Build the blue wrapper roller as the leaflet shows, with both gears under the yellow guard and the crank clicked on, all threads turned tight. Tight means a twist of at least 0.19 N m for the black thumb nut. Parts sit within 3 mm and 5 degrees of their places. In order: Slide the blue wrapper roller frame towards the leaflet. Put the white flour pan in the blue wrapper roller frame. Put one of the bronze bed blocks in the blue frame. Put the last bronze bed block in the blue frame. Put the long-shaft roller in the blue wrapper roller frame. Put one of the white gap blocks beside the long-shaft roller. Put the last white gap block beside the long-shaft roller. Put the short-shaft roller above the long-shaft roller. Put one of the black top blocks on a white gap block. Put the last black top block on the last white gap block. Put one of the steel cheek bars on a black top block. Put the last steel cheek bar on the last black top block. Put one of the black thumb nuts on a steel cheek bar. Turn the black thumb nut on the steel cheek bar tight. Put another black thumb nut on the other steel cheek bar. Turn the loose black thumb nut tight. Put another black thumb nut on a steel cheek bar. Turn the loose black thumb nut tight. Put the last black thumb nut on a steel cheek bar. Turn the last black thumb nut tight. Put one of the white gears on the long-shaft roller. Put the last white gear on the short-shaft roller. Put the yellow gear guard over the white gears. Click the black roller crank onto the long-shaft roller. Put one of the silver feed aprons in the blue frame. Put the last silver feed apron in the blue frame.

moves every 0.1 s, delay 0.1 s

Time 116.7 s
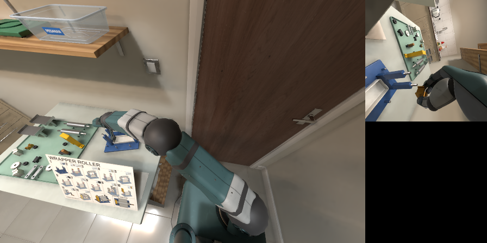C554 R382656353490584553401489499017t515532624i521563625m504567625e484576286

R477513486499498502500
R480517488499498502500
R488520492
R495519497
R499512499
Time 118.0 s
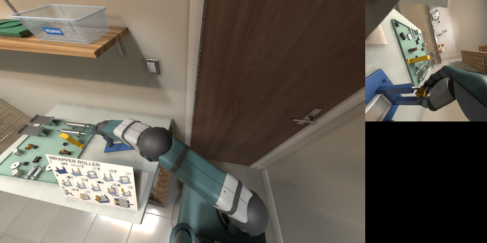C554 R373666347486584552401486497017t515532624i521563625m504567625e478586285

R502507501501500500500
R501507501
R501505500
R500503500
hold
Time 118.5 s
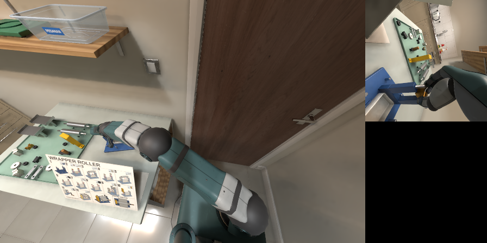C554 R373669348486584552401486497017t515532624i521563625m504567625e478587286

hold
Rt500509497
hold
hold
R501499500
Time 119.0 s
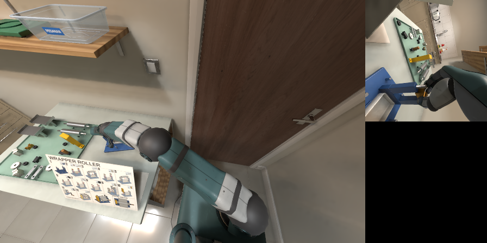C554 R373669348486584552401486497017t515532624i521563625m504567625e477587286

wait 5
R501499500
hold
hold
R501503498501499500500
R501508496503497499500
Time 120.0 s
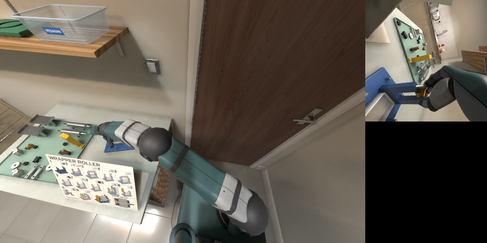C554 R373669348486584553401486497017t515533624i521563625m504567625e478587286

R501514496
R501517498
R501518498
R501519498
R501520498
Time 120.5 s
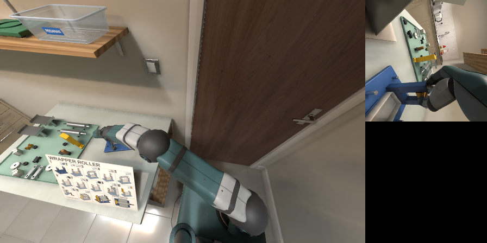C554 R373677347485583554401487494017t514533624i521564625m504567625e476590286

R501519499t501508498i500491497m501497498
R501512499
hold
hold
hold
R501501498
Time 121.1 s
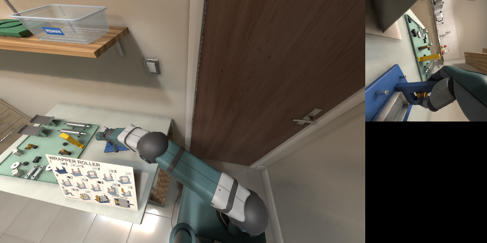C554 R373683347485583554401487494017t514533624i521564625m505567624e475595287

R501503498500500499500
R501505498
R501505498
R501504498
hold
Rt503508498m500498500
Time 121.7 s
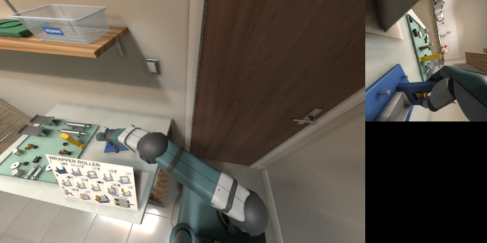C554 R373684347486583554401487494017t514533624i521564625m505567624e475596287

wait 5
R500499500500500500500
hold
hold
hold
R501500499t501505499i500495499m500499500
Rt500501500i500499500m500499500
Rt500498500i500502500m500502500
Rt500496500i500504500m500504500
hold
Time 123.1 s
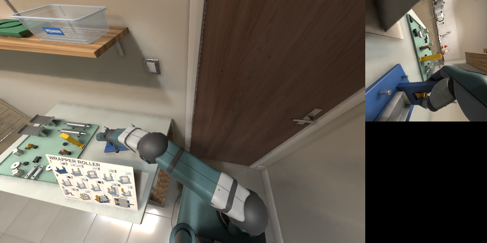C554 R373684347486583555401487494020t515531624i521565626m505568625e475596287

Rt500495500m500501500
Rm500498500
Rt500497500m500498500
hold
Rm499500500
hold
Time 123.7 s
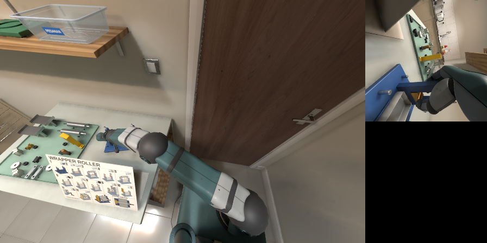C554 R373684347486583554401487494028t514526624i521568626m504568625e475596287

Ri500501500
hold
R500496500t501496500i500504500m500504500
R501485499
R501473499
R501462500
R500456500
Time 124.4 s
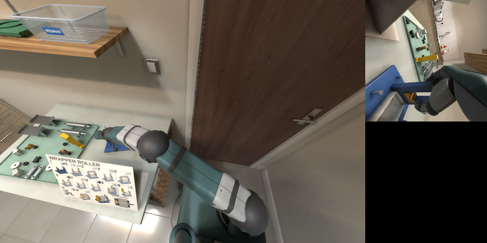C554 R373677347486583555401487494035t515522624i521572626m504572625e476592287

R500454500
R500457500
R501465501
R500475501
R500487501
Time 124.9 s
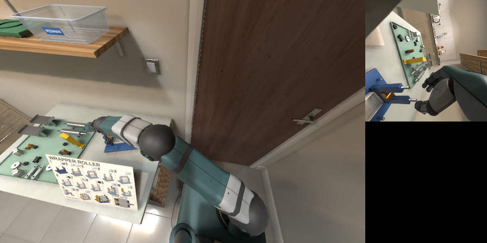C554 R373656347486583555401487494036t515522624i521572626m504572625e480580284

hold
hold
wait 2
B499500499
B497500495
B492500488
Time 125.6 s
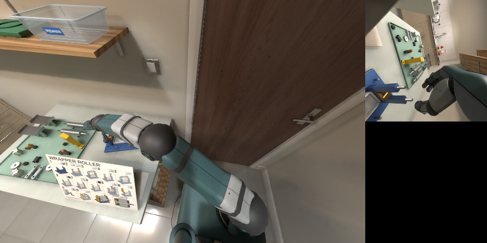C554 R373654347486583554401487494036t515522624i521572626m504572625e481579284

B487500481
B482500474
R501500500 B478501467
B473501460
B469501455
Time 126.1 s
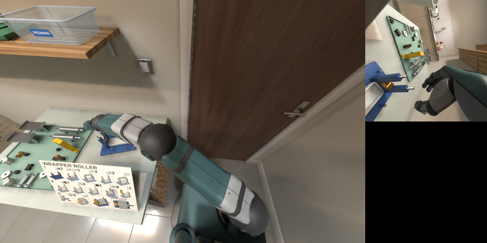C554 R373654347486583555401487494036t515522624i521572626m504572625e481579284

R500499499 B465501450
B461502442
R501500501 B458502436
B455503432
R500500500500500500500 B452503428
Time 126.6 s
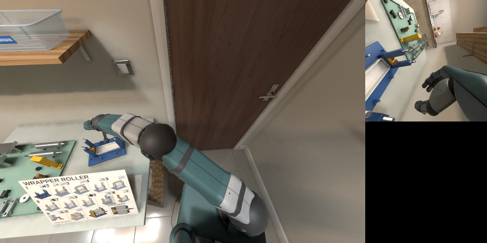C554 R373654348486583555401487494036t515522624i521572626m504572625e481579284

B448504424
B446504421
R501499500 B445504419
B443505416
B442505413
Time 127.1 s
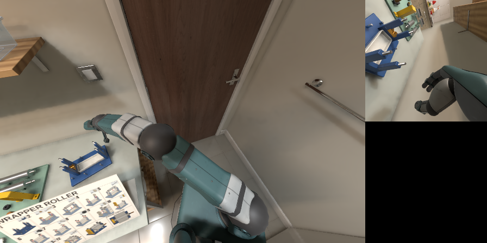C554 R374654348486583555401487494036t515522624i521572626m504572625e481579284

B441505414
B441505414
B441505413
B442505414
B443505415
